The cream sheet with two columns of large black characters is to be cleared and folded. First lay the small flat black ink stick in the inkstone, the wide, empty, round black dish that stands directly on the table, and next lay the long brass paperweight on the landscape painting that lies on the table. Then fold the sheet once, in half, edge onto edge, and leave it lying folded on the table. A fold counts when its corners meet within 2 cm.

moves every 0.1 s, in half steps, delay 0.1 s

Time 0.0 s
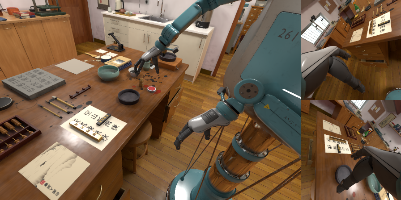C538 R505592427500600500404500472096t515488623i521606624m504606625e579503466 L545599324500600500596500528096t515512623i521394624m504394625e610559270

hold
Le480494487
Le450482468
Le430472459
L499500498e425464462
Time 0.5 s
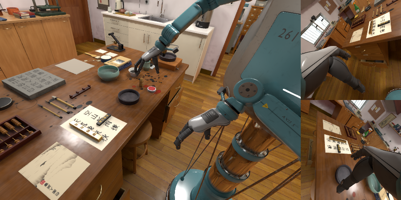C538 R505592427500600500404500472096t515488623i521606624m504606625e579502466 L545599324500600500596500528096t515512623i521394624m504394625e605558267

Le422460468
Le423454474
Le425450481
Le425446490
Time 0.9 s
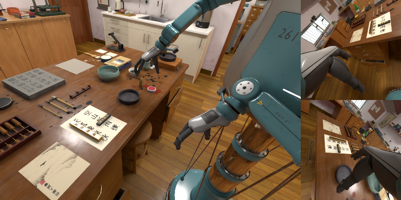C538 R505591427500600500404500472096t515488623i521606624m504606625e579502466 L545599324499600500596501528096t515512623i521394624m504394625e585547259

Le427444496
Le431438503
Le434434510
Le436432518
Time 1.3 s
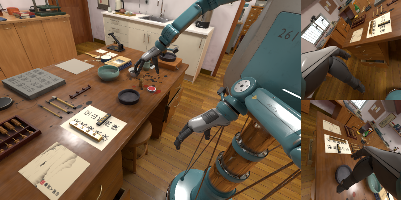C538 R505591427500600500404500472096t515488623i521606624m504606625e579502466 L545599324499600500596500528096t515512623i521394624m504394625e574538259

Le439430526
R495494496500502500500t500505501i500495501m500494500 L496490500e449432524
R484482489500504500500t500511501i500489501m500489500 L489476497e465446512
R469468479500508500500t500511501i500488501m500488500 L482456494e478458495
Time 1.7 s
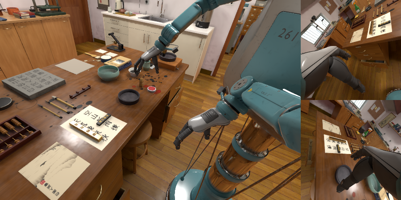C538 R505591427500600500404500473096t515491624i521602625m504603625e579503466 L544597324500600500596500528096t515512623i521394624m504394625e561523263

R455454469500514500500t500512500i500488500m500488500 L476438491e482458483
R446442465500518500500t500512500i500489500m500488500 L469424491e484450477
R440438464500522500500t500512500i500489500m500488500e470528486 L466418490e485446479
R437438463500524500500t500512500i500489500m500488500e475558475 L463414490e486444478
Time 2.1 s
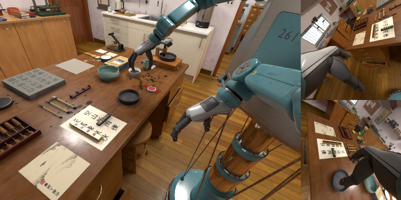C538 R495580421500600500401500483066t515506624i521586626m504587625e573502465 L539584322500600500596500528096t515512623i521394624m504394625e557514261

R436436457498526501500t500507500i500497500m500498500 L463410490e489442479
R432428455501530502500t500499500i500499500m500499500 L460404489e491440477
R429426454501532502500t500502500i500498500m500497500 L459404487e494440478
R428426455501532502500t500509499i500492499m500495499 L459404487e496436482
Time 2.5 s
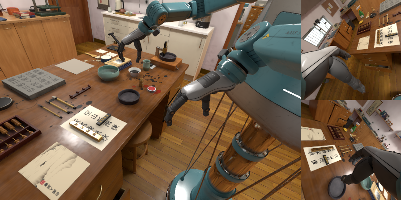C538 R481567412500600500400500504053t515513624i521581626m504581625e565515458 L531564320500600500596500528096t515512623i521394624m504394625e555501256

R428426455500532500500t500499500i500499500m500499500 L460402489
R431426456500532500500t500502500i500498500m500499500 L460404489
R432426455499530503500t500498500i500502500e413496420 L462410488
R432428455499528503500e417480422 L466418490
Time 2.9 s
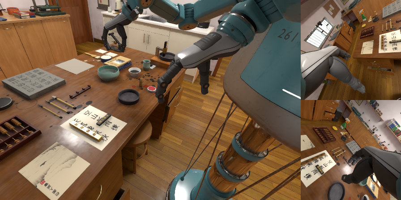C538 R467552402501600500404501527046t515516624i521577625m504578625e547524442 L523544318500600500596500528096t515512623i521394624m504394625e554489252

R434430458501526502500 L472432493
R442436463501522502500 L480446494
R451446469501516502500 L484460493
R461458475500512500500 L489474497
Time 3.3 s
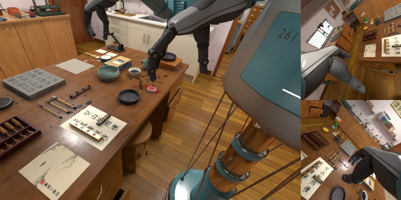C538 R452537393500600500410500544046t515516624i521577625m504577625e529517422 L517529316500600500596500528096t515512623i521394624m504394625e555479250

R472472482500508500500
R481482488 L498498501
R492492495501502502500
hold
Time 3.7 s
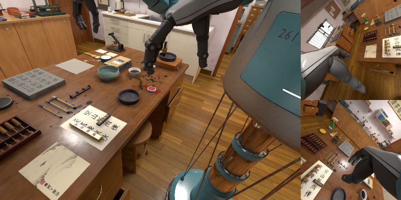C538 R448532390501600500412500548046t515516624i521577625m504577625e525514417 L516528316500600500596500528096t515512623i521394624m504394625e555479251

R500500500
hold
hold
Re500494507
Re500480519
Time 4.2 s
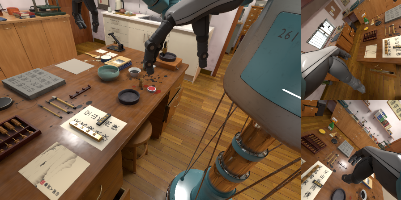C538 R448532390500600501412500548046t515516624i521577625m504577625e525514417 L516528316500600500596500528096t515512623i521394624m504394625e555479251

Re499466529
Re498458532
R500500500e499458529
Re499456524
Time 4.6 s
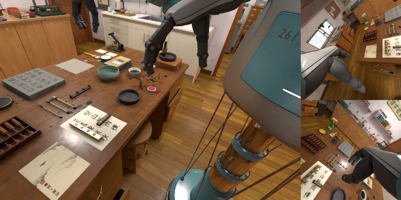C538 R448532390500600501412499548046t515516624i521577625m504577625e524508421 L516528316500600500596500528096t515512623i521394624m504394625e555479251

Re499456522
Re500456519
Re501456516
Re502454515
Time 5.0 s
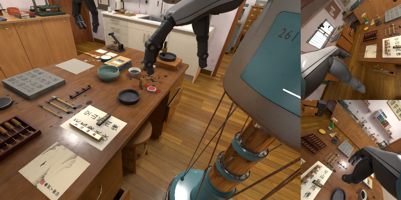C538 R448532390500600501412500548046t515516624i521577625m504577625e524498426 L516528316500600500596500528096t515512623i521394624m504394625e555479251

Re502458511
R500500500e500456507
Re500464504
hold
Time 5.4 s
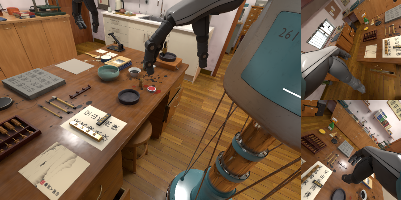C538 R448532390500600501412500548046t515516624i521577625m504577625e524489428 L516528316500600500596500528096t515512623i521394624m504394625e555479251

hold
hold
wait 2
R500504500 L500504500
R500510500e501514502 L500510500e499518498
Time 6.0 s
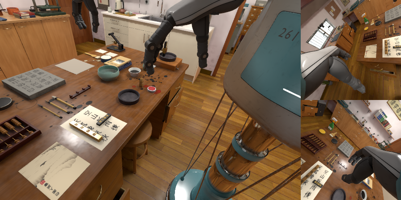C538 R448532390500600501412500548046t515516624i521577625m504577625e524487428 L516528316500600500596500528096t515512623i521394624m504394625e555479251

R500516500e500530500 L500516500e497534499
R500524500e498540501 L500524500e497544499
R500528500e498544501 L500528500e497548499
R500538500e498550501 L500536500e496554500
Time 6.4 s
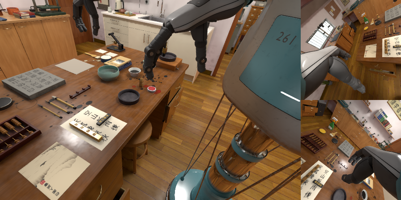C538 R448535390500600500412500548046t515516624i521577625m504577625e524492428 L516531316500600500596500528096t515512623i521394624m504394625e555484251

R498542501e498554501 L500540500e496558500
R498548501e498560501 L500548500e496564500
R500552500e498562501 L500554500e496568500
R500556500e498562501 L500556500e496566500
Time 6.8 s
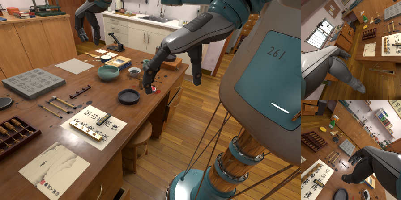C538 R448545390500600500412500548046t515516624i521577625m504577625e524503428 L516540316500600500596500528096t515512623i521394624m504394625e554497250

R500550500e498556501 L500548500e496560500
R500542500e498550501 L499542498e496552500
R500536500e497544502 L500538500e496548500
R500540500e497546502 L500540500e494550501
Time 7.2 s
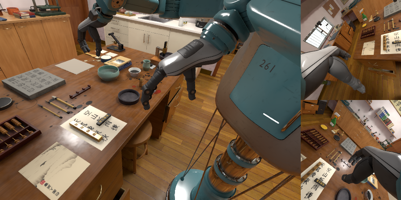C538 R448555390500600501412500548046t515516624i521577625m504577625e523515428 L516551316500600500596500528096t515512623i521394624m504394625e553510250

R500542500e497550502 L500542500e494552501
R500542500e496550500 L500542500e493552500
R500542500e496550500 L500542500e493554500
R500542500e496550500 L498540501e492552502
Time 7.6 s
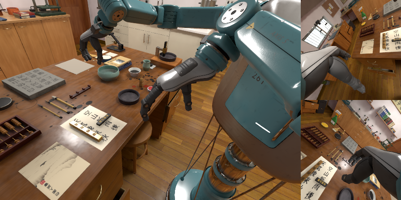C538 R448564390500600500412500548046t515516624i521577625m504577625e523526429 L516559316500600500596500528096t515512623i521394624m504394625e552521250

R500540500e496548500 L498540501e492550502
R499540498e496546500 L500540500e491548501
R499544498e496550500 L500544500e491552501
R500544500499500498500e496550500 L500544500e491554501
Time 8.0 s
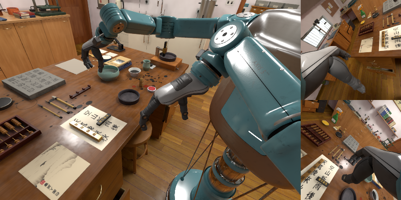C538 R448574390500600500412500548046t515516624i521577625m504577625e521539429 L516569316500600500596500528096t515512623i521394624m504394625e550534251

R500542500e497548502 L500542500e491552501
R500540500e495548503 L500540500e491550501
R500542500e495550503 L500540500e489552502
R498542501e495550503 L500542500e489554502
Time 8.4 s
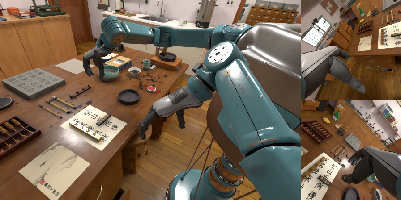C538 R448582390501600500412501548046t515516624i521577625m504577625e521546430 L516577316500600500596500528096t515512623i521394624m504394625e548543251

R498544501e495550503 L500546500e489556502
R500544500e495550503 L500544500e489552502
R500542500e494550501 L500540500e488548500
R500540500e494548501 L500538500e488544500
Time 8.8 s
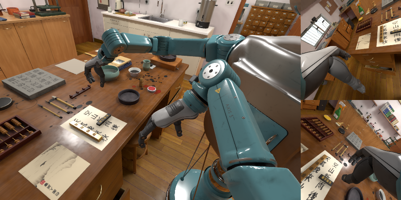C538 R448591390501600500412501548046t515516624i521577625m504577625e520557430 L516586316500600500596500528096t515512623i521394624m504394625e546554251

R500540500e494548501 L500540500501500497500e488542500
R500540500e494546501 L498540501e487538498
R500540500e492546502 L500538500500500500500e486534499
R500542500e492548502 L500540500e485534498
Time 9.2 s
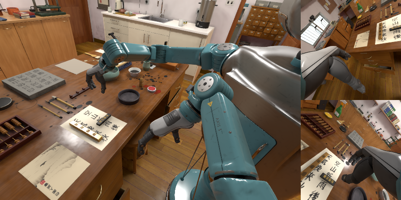C538 R448599390501600500412501548046t515516624i521577625m504577625e518567431 L516595316501600501596499528096t515512623i521394624m504394625e543563251

R500542500e492550502 L500544500e485534498
R500542500e492550502 L500544500e485532498
R500542500e492550502 L500542500e485530498
R500542500e492550502 L500540500e483530499
